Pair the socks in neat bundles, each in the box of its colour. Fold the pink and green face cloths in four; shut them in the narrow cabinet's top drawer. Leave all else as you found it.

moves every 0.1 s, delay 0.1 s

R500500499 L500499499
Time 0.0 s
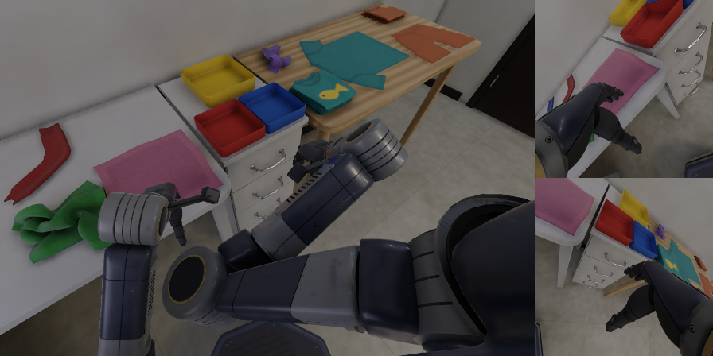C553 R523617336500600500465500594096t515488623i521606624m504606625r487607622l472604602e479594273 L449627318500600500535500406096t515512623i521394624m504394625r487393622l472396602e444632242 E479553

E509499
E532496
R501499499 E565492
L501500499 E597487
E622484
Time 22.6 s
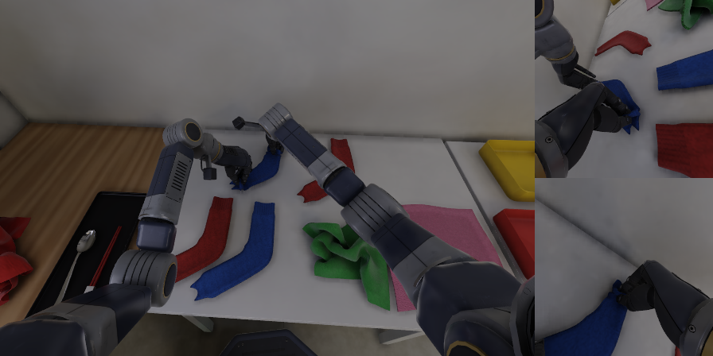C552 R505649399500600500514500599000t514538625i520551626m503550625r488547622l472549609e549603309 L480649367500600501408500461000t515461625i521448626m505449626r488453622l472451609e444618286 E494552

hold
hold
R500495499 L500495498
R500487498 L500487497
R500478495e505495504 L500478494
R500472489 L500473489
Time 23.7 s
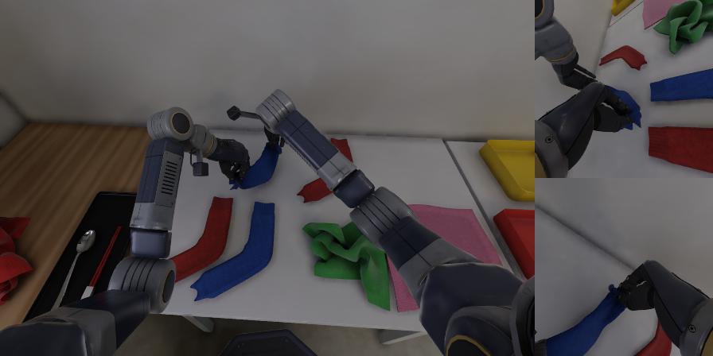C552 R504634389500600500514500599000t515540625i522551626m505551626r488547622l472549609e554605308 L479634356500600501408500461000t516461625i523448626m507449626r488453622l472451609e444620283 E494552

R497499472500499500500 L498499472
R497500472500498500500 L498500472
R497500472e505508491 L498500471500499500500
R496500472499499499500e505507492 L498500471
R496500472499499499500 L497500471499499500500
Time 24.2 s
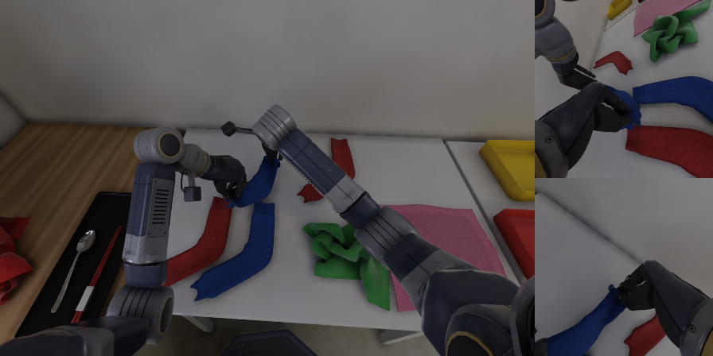C552 R502633372500600500512500599000t515540625i522551626m505551626r488547622l472549609e557613301 L477633339500600501409501459000t516461625i523448626m507449626r488453622l472451609e443628269 E494552

R496500471500499500500 L497500471499499500500
R496501470500498500500 L497500470
R496501470 L498500468500499500500
R496500469 L497501468
R496501468499499500500 L497501468499499500500
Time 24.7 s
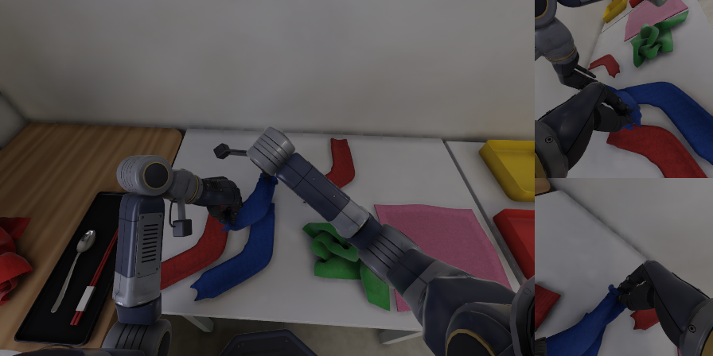C552 R500633358500600500510500600000t515540625i522551626m505551626r488547622l472549609e558618295 L476633324500600501410501457000t516461625i523448626m507449626r488453622l472451609e444632259 E494552

R496501468e502508488 L497501467
R496501468500499500500e502508489 L496501466500499501500
R495502467500499500500 L496502466500498501500
R496502470500499500500 L497502469
R496501475 L498501474
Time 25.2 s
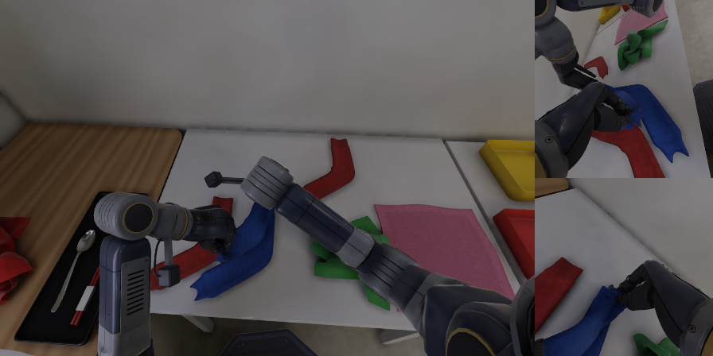C552 R497634340500600500508500600000t515540625i522551626m505551626r488547622l472549609e558623288 L474634306500600500411500455000t516461625i523448626m507449626r488453622l472451609e445634242 E494552

R497501481499499500500 L498501480
R498502486 L498501485
R499501493 L499501492
hold
hold
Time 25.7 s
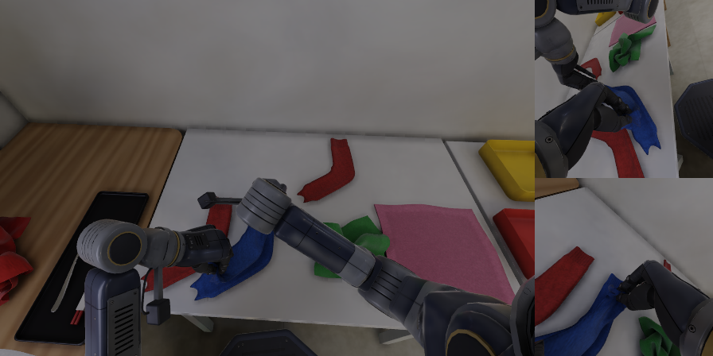C552 R496635331500600500507500600000t515540625i522551626m505551626r488547622l472549609e557625284 L473635297500600500411500455000t516461625i523448626m507449626r488453622l472451609e446634232 E494552

hold
L500499499500499500500
hold
hold
R504498496 L504499497
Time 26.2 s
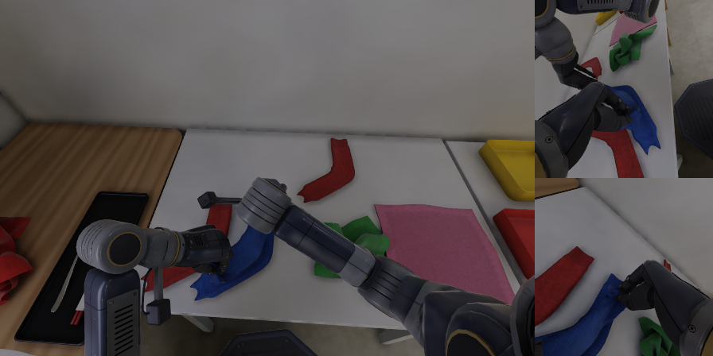C552 R496635332500600500507500600000t515540625i522551626m505551626r488547622l472549609e557625284 L473635297500600500411500454000t516461625i523448626m507449626r488453622l472451609e446634232 E494552

R508498494 L508498494
R510498493 L510498492
R509499493 L510499493
R504503496 L504503497
R499507500 L499508500
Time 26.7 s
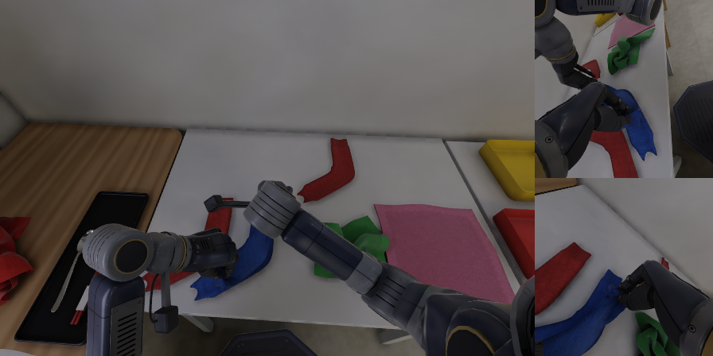C552 R500634329500600500507500600000t515540625i522551626m505551626r488547622l472549609e559627280 L476634294500600500411500454000t516461625i523448626m507449626r488453622l472451609e445634229 E494552

R496511502 L496511502
R494513503 L494512503
R494512503 L494512503
R495512502e501500499 L495512503
R496512502 L496512502
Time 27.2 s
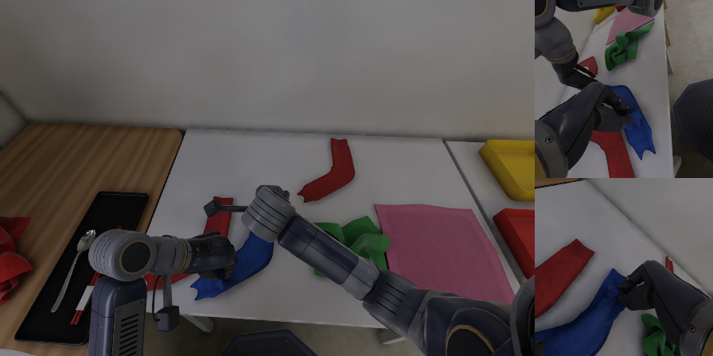C552 R498640330500600499507501600000t515540625i522551626m505551626r488547622l472549609e559628278 L474640296500600500411500454000t516461625i523448626m507449626r488453622l472451609e446633225 E494552

R497512502501500500500 L497513501
R498511500 L498511500
R499509500 L499509499
R500507500 L500507500
R500505499 L500505500
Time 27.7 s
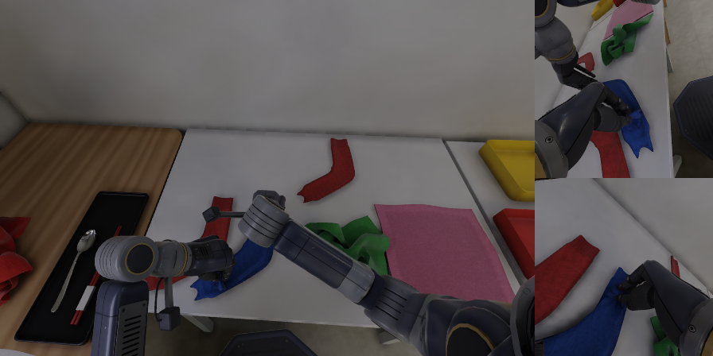C552 R496647331500600500507500600000t515540625i522551626m505551626r488547622l472549609e559629275 L473647297500600500411500454000t516461625i523448626m507449626r488453622l472451609e447632221 E494552

R500502499 L500503499
hold
hold
hold
R500500501t504532484i498482492m499493495r500502500l500502500 L499499499t503467483i497518491m498508495r500497500l500498500
R501500502t501511494i499503500m499506499r499511501l498510501 L498499498t501488494i498498500m498495499r499486502l498488502
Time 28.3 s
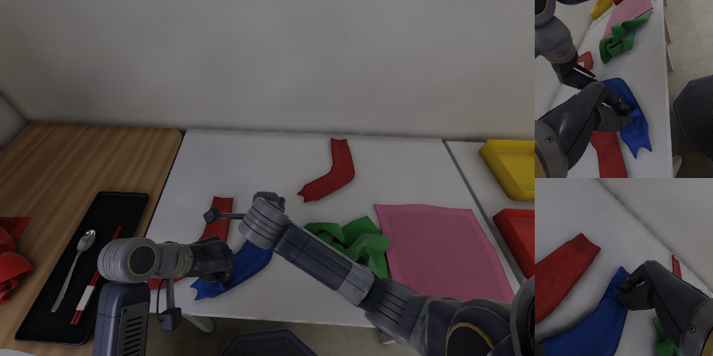C552 R496648331500600500507500600000t515540625i522551626m505551626r488547622l472549609e559629274 L473648297500600500411500454000t516461625i523448626m507449626r488453622l472451609e447632221 E494552

R501500502t500486499i500520501m499519500r498529502l498522501 L498500498t500515500i499484501m498482500r499478501l499476501
R501500502t501475500i501520499m501524501r499530501l500526500 L498500498t500526500i501478499m500479500r500477500l501475500
R500500503t500470501i501523498m501519500r501519499 L497500498t500529501i501478498m500483500r501485499
R500500503t500484500i501517497m500511499r502506498l502510499 L497500498t500515500i500482497m500488500r501491499l502492499
R500499502t500496500i500507500m500504500l502505499 L498500498t500504499i500494499m500494500r500494499l501495499
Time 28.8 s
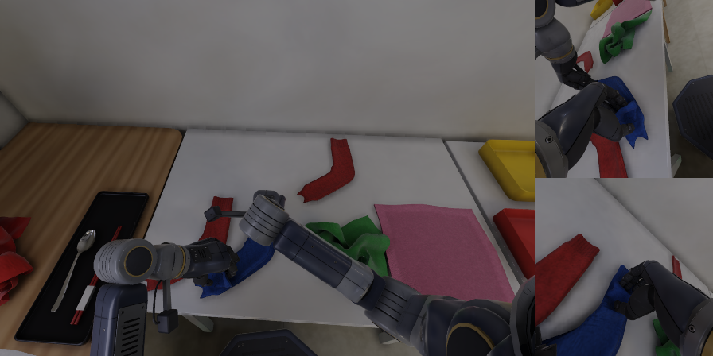C552 R496648333500600500507500600038t515520624i521572626m504574626r486578623l471576610e559629275 L471648296500600500411500454039t515481625i521426626m504428625r487428623l472424610e447632220 E494552

R500499501i500500501r500500499 L498499498t500499500i500501500l500497499
R500500501i500497501 L498499498
R500500502 L498500498r500499500
R501499502i500499500 L498500498
R501499502 L497500498
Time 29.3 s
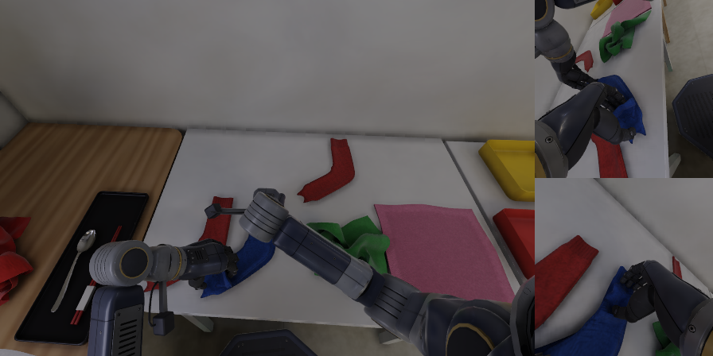C552 R496648335500600500507500600048t515516624i521579625m504578626r487578621l473581609e559629276 L470648295500600500411500454048t515485625i521422625m504422625r487422622l472420609e448632219 E494552

R500499502 L497499498
R500499502 L498499498
R500500502 L498500498
R501500502 L498500498
hold
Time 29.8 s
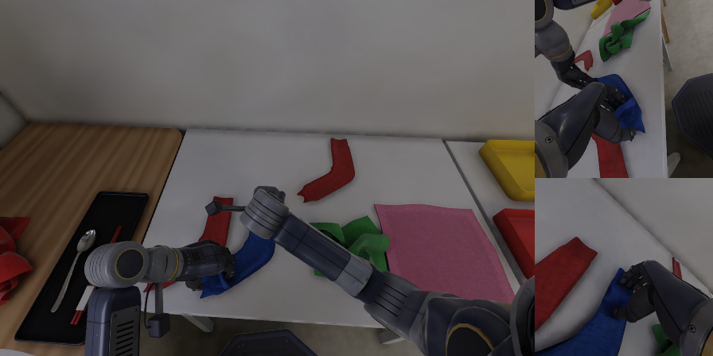C552 R496648336500600500507500600047t515516624i521578625m504578626r487578621l473581609e559628277 L469648295500600500411500454047t515484625i521422625m504422625r487422622l472420609e448631218 E494552

R500499500
L500500499
hold
R501498499 L500498499
R501491499 L500490499
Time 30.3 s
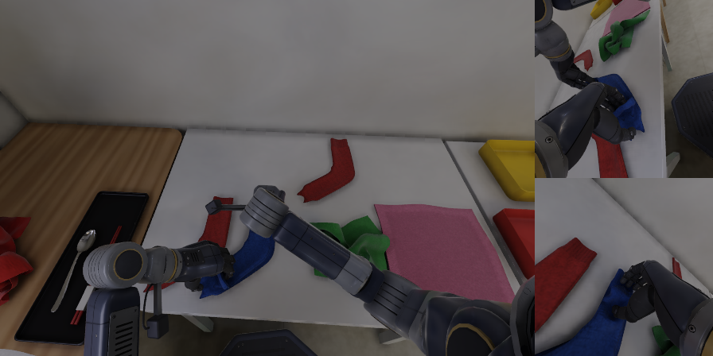C552 R496648336500600500507500600047t515516624i521578625m504578626r487578621l473581609e559628277 L468648294500600500411500454047t515484625i521422625m504422625r487422622l472420609e448631218 E494552

R500482499 L500482499
R500478499 L500479499
R500480500 L500480499
R500488499 L500488499
R500495499
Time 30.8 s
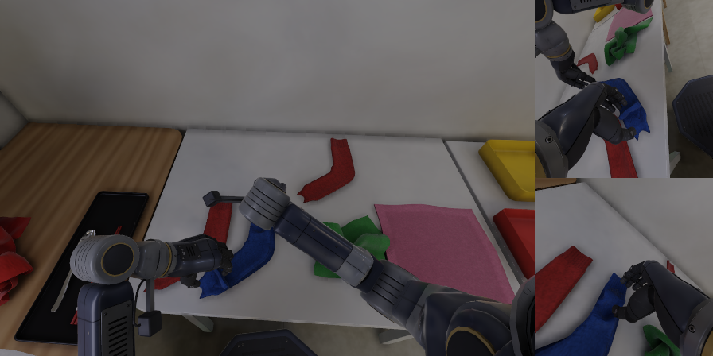C552 R496640337500600500507500600047t515516624i521578625m504578626r487578621l473581609e558626282 L468640294500600500411500454047t515484625i521422625m504422625r487422622l472420609e447633224 E494552

Re502497504
hold
hold
hold
hold
R500501496 L503500500t500491500i500508501m500508500r500509500l500509500
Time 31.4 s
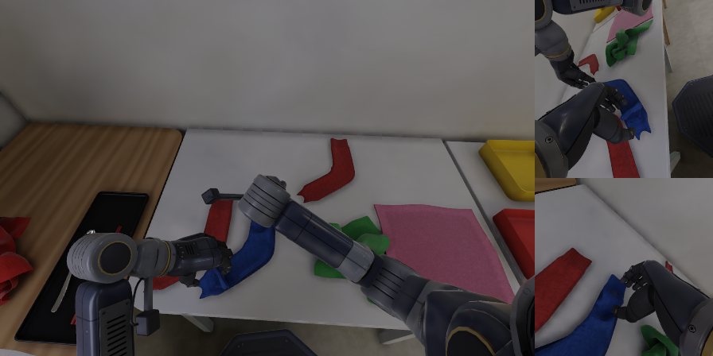C552 R496639336500600500507500600047t515516624i521578625m504578626r487578621l473581609e559625284 L468639294500600500411500454047t515484625i521422625m504422625r487422622l472420609e447633225 E494552

R500501494 L505500501t500488500i500512501m500512500r500512500l500512500
R501502492 L507502502t500488500i500512500m500512500r500511500l500511500
R501504491 L508504502t500495499i500503499m500502500
R500505491 L507505501t501485496i499508498m500504499
R500505492 L505505501t500498499i500503499m500501499
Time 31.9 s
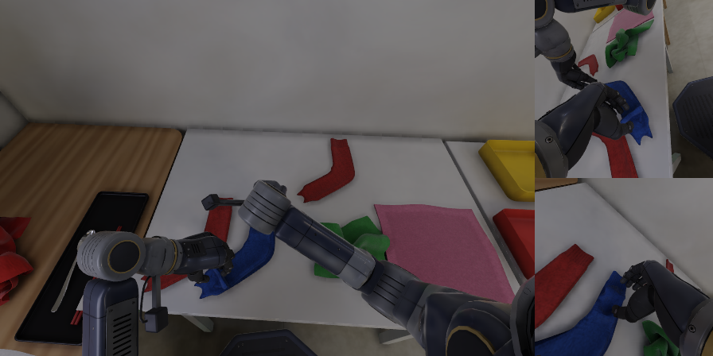C552 R496640333500600500507500600047t515516624i521578625m504578626r487578621l473581609e559627281 L471640295500600500411500454023t515472625i521434625m504434625r487434622l472432609e447633225 E494552

R500507493 L504507501t501491498i500507499m500504499
R500508494 L503508501t499506502i500498501m500501501
R500508496 L503508501t500499500i500500501m500501500
R500507498 L504507501t499506502i500497501m500499501
R500506499 L506507501
